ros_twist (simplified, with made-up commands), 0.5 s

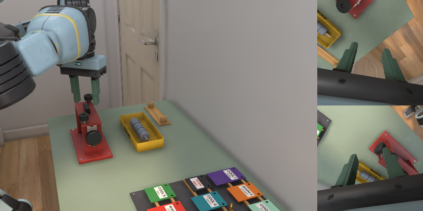R 446 -123 1041, 0 0 -100, -93 37 0, 46. L 395 209 1041, 0 0 -100, -77 64 0, 46. Base. Camera 564 -938 1381, 9 91 -41, 100 -10 0

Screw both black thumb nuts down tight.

finished: true
